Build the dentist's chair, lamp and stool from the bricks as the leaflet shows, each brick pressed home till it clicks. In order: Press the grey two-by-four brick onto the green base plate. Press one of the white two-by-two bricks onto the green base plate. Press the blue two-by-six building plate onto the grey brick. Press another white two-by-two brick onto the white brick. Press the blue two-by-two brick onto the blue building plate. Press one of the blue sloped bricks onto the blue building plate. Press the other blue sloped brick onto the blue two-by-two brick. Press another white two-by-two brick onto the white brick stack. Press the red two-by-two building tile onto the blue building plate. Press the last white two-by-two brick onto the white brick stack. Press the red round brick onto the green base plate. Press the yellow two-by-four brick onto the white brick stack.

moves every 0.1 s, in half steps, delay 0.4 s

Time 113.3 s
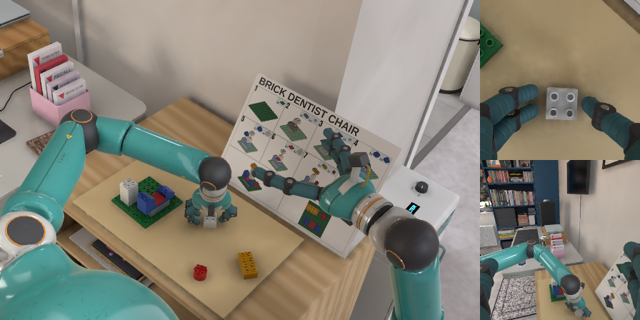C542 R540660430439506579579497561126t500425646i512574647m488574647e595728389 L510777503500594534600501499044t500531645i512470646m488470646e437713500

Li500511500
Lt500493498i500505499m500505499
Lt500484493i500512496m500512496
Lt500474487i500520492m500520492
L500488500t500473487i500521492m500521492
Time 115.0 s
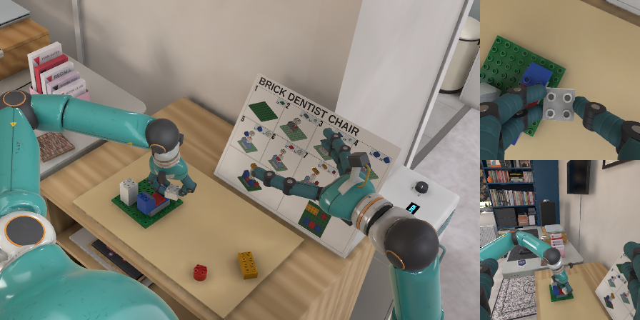C542 R540659430439506579579497561126t500425646i512574647m488574647e595728389 L481759511512595529592501461025t500521644i512478646m488478646e400700495

L447514514500522500500
L473524507500512500500
L491514504
hold
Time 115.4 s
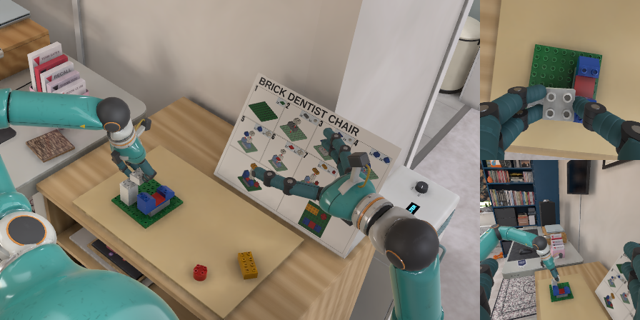C542 R540659430439506579579497561126t500425646i512574647m488574647e595728389 L461755516520595525577501437025t500520644i512478646m488478646e378695482

hold
L504506500503498503500
L507510501506498504500
L504512500
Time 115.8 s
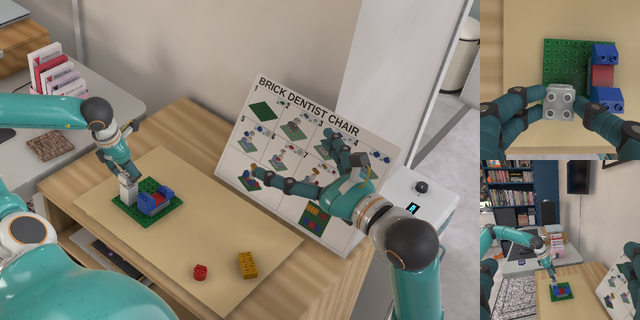C542 R540659430439506579579497561126t500425646i512574647m488574647e595728389 L458758517521595524574501433025t500520644i512478646m488478646e375695479

L500510500501500502500
L500508500
L500506500
L500504500
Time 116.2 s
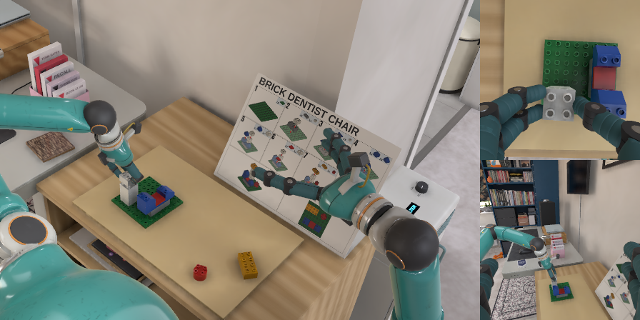C542 R540660430439506579579497561126t500425646i512574647m488574647e595728389 L459760517519594527574504433025t500520644i512478646m488478646e376695480

hold
Lt500474489m500524491
hold
hold
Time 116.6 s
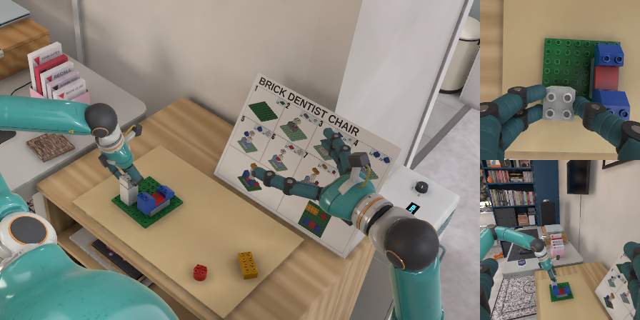C542 R540659430439506579579497561126t500425646i512574647m488574647e595728389 L458761517519594527574504433025t500520644i512478646m488478646e376696481

hold
L500504500500498500500
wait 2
L500506500
L500510500
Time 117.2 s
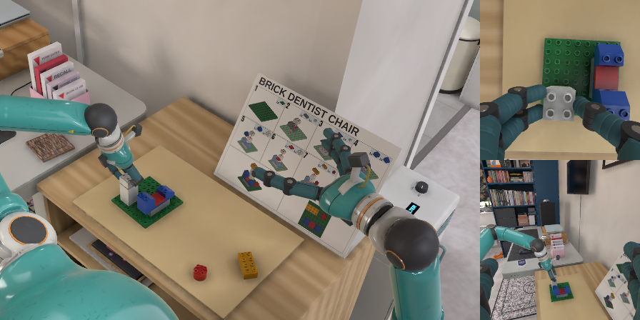C542 R540659430439506579579497561126t500425646i512574647m488574647e595728389 L458761517519594527574504433025t500521644i512478646m488478646e376696481

L500514500
L500518500
L500518500
L499520498
hold
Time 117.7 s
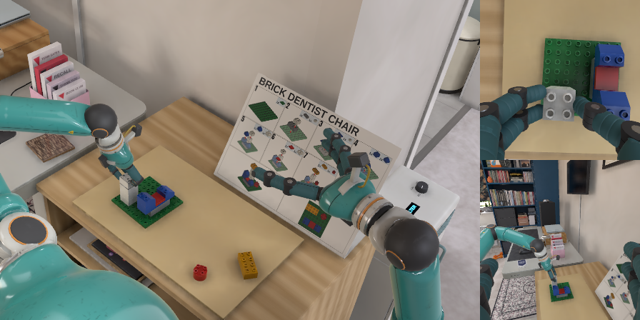C542 R540659430439506579579497561126t500425646i512574647m488574647e595728389 L458761517519594528575504434025t500521644i512478646m488478646e376696481

L500520500t500473487m500522491
hold
hold
L500510500t500486495i500512497m500512497
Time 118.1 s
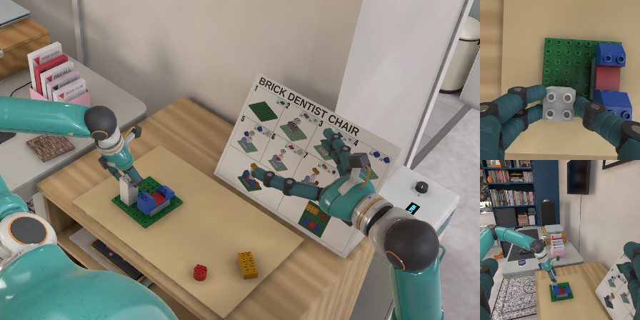C542 R540659429439506579579497561126t500425646i512574647m488574647e595728389 L459762517519594528575505434025t500520644i512478646m488478646e376696481

L500502500t500501500i500501500m500501500
L500500500t500502500i500499500m500499500
Lt500503500i500498500m500498500
Lt500503500i500497500m500497500
Lt500505500i500496500m500496500
Lt500505501i500496500
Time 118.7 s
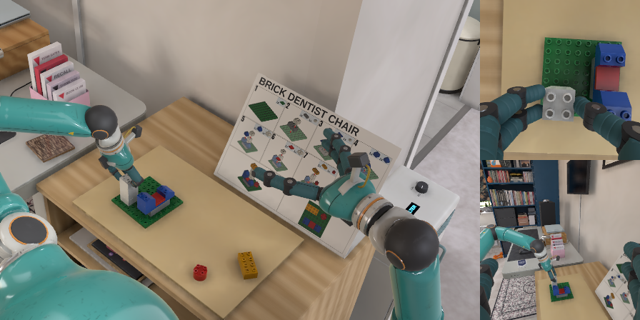C542 R540660430439506579579497561126t500425646i512574647m488574647e595728389 L458762517518594527575505434028t500522644i512477646m488477646e376696481

hold
L500494500t500504501i500497500m500497500
L500474500
L507452495t500503500
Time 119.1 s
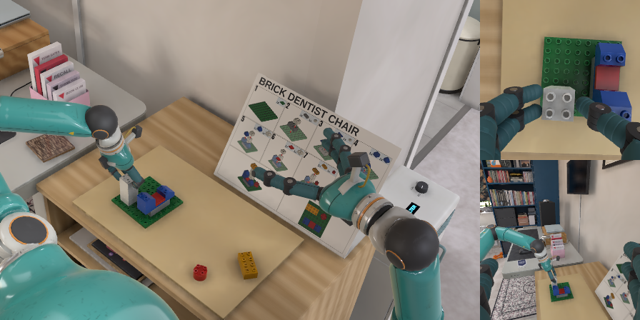C542 R540659430439506579579497561126t500425646i512574647m488574647e595728389 L459762517518594527575504434036t500526644i512473647m488473646e376696481

L527454471496502502500
L548470445493504505500
L561494429493506505500e550504537
L567512422493506505500e564506543
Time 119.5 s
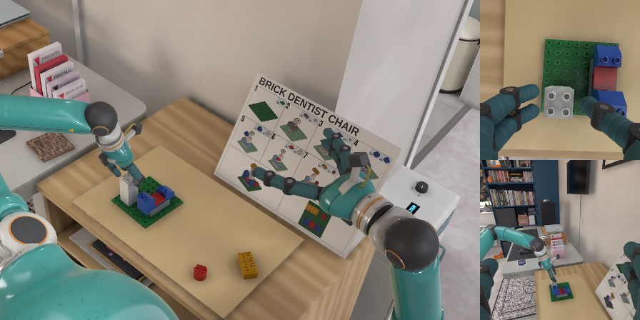C542 R540659430439506579579497561126t500425646i512574647m488574647e595728389 L459758517519594527575504434043t500530645i512470647m488470646e376695481

L569520421492506506500
L570522419491504504500
L570522419491504504500
L570522419492506506500
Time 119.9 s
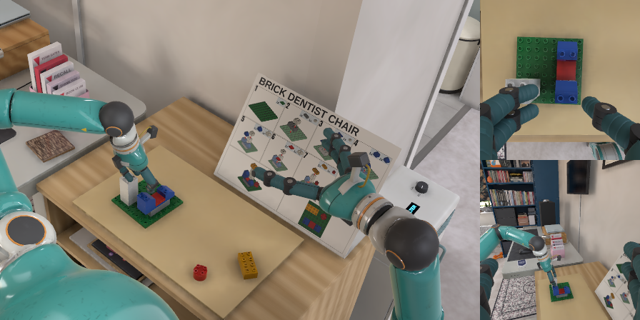C542 R540659430439506579579497561126t500425646i512574647m488574647e595728389 L469753505517596523573504431044t500532645i512470647m488470646e383696486

L571522420492506506500e606514529
L573522420491506504500e609514522
L571520420493506503500e611514512
L566522425493506503500
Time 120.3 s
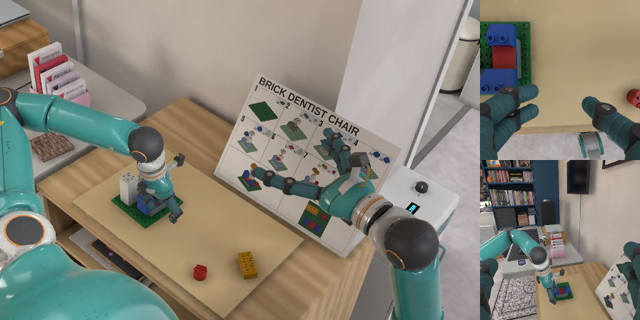C542 R540659430439507579579497561126t500425646i512574647m488574647e595728389 L486759485513598516570502428044t500532645i512470647m488470646e407700497

L548532443494504502500
L525540468496502502500
L509528485
L503508497
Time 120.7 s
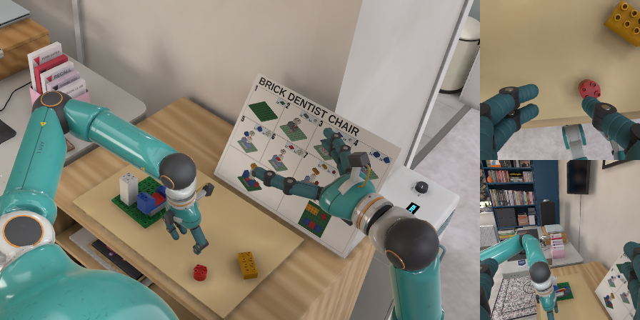C542 R540659430439507579579497561126t500425646i512574647m488574647e595728389 L499763469511599511567501425044t500532645i512470647m488470646e425702500

hold
hold
L503516503502500499500
L505532507504500498500
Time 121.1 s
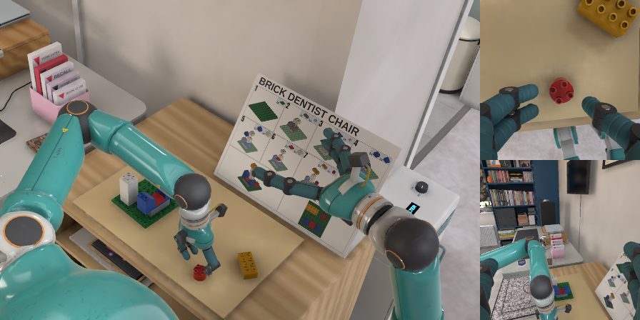C542 R540659430439506579579497561126t500425646i512574647m488574647e595728389 L505769463510599509566500425045t500532645i512470647m488470646e437707500

L504538505
L501534502
L500520500
L499506498
hold
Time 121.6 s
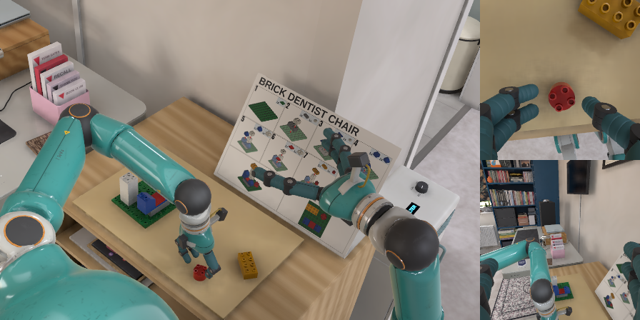C542 R540659430439506579579497561126t500425646i512574647m488574647e595728389 L505773464511599510566501424045t500532645i512470647m488470646e437709500

L500500500
Lt500496500i500504500m500504500
Lt500488500i500512500m500512500
Li500512500
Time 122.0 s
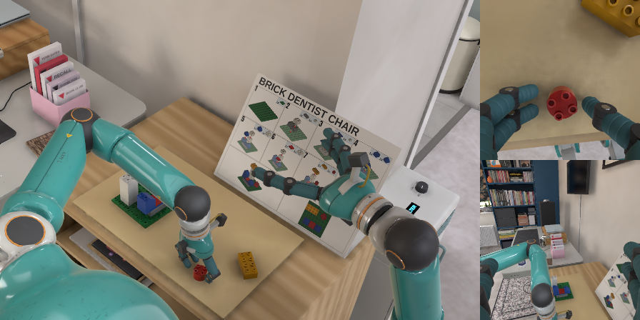C542 R540659430439506579579497561126t500425646i512574647m488574647e595728389 L505777464511599510566501424045t500532645i512470647m488470646e438712500

Lt500497500i500503500m500502500
Lt500489496i500509497m500509497
Lt500478491i500516494m500517494
L500496500t500472486i500522491m500523491
L500476500t500476489i500518493m500520493
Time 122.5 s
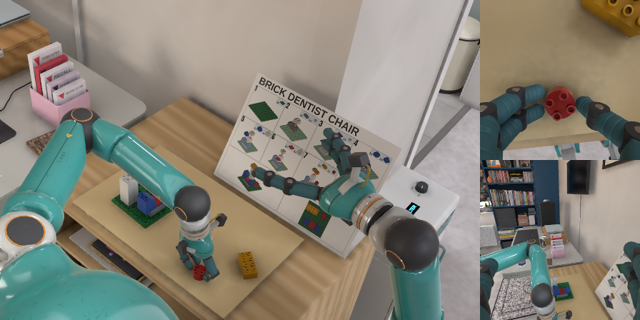C542 R540659430439506579579497561126t500425646i512574647m488574647e595728389 L505777464511599510566501424026t500522646i512479647m488479647e438712500

L501454502t500482493i500514495m500516495
L497436508e490456498
L492428516500502500500
L481434536500506500500
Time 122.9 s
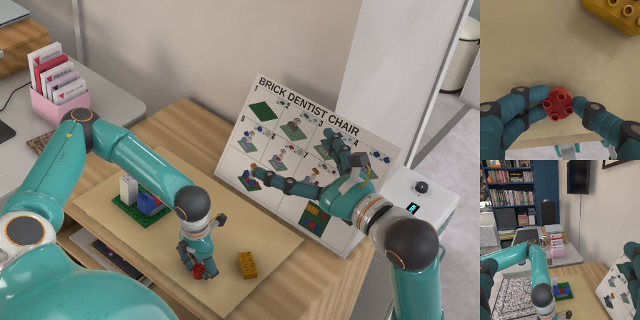C542 R540659430439506579579497561126t500425646i512574647m488574647e595728389 L505776464511599510566501425022t500519644i512481646m488480646e437711500

L468450559500512500500
L455472580500514500500
L447494592500516500500
L445504597501518502500
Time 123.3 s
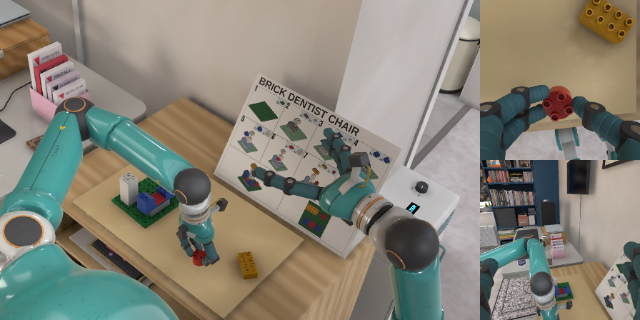C542 R540659430439506579579497561126t500425646i512574647m488574647e595728389 L505764465511599511565501424022t500520644i512481646m488480646e435704500

L446506599501518502500e422496485
L446506599500518500500
L446506599500518500500
L446506599501518502500
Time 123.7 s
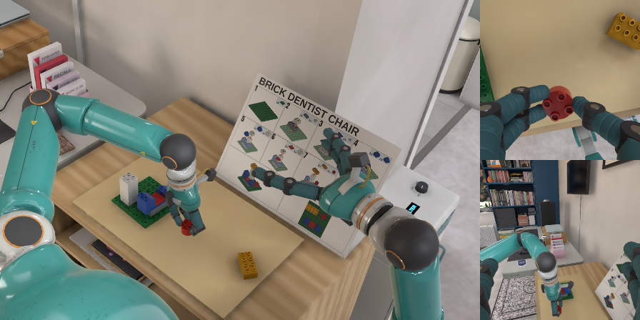C542 R540659430439506579579497561126t500425646i512574647m488574647e595728389 L494757484512599509556501417022t500520644i512481646m488480646e413702499

L447506596503516501500
L447508596503516501500
L447514592502516499500
L459532572500514500500t500480492i500515495m500518494
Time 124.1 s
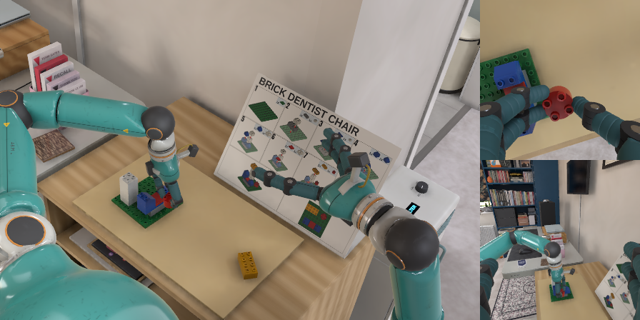C542 R540659430439506579579497561126t500425646i512574647m488574647e595728389 L482759505512599506544500410022t500520644i512481646m488480646e400702495

L471548549503510501500t500481492m500517494e496510500
L487552525t500479491i500516494m500519493e501510502
L495546509t500482493i500514495m500516494e501510502
L500528500500500500500
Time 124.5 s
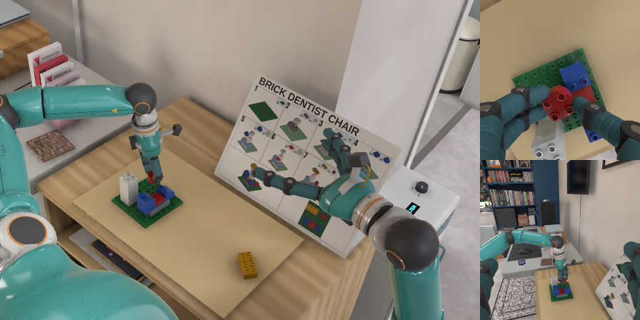C542 R540659430439506579579497561126t500425646i512574647m488574647e595728389 L471761525513599505534500406022t500520644i512481646m488480646e395703493

hold
L500502500
hold
hold
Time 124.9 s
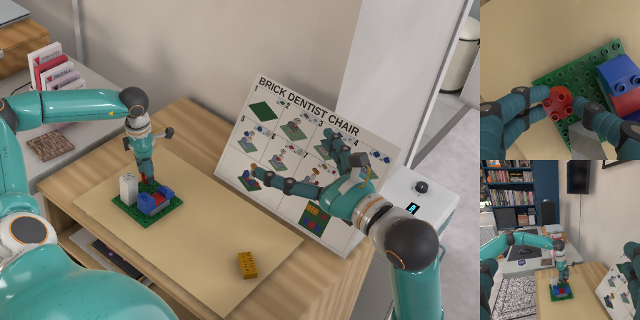C542 R540660430439506579579497561126t500425646i512574647m488574647e595728389 L469771530512599505530501405022t500520644i512481646m488480646e395705494

L504504494500504504500
L507510491501506508500
L506512493
L501510497
L500508500
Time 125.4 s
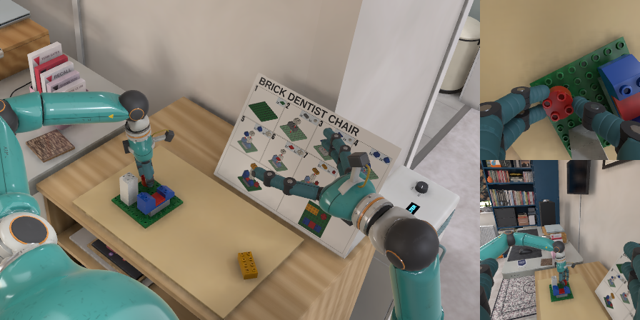C542 R540659430439506579579497561126t500425646i512574647m488574647e595728389 L469772530512599505530501405022t500520645i512481646m488480646e395705494

L500506500
L500504500
Lt500480492i500515495m500518494
Lt500478490i500517493m500520492
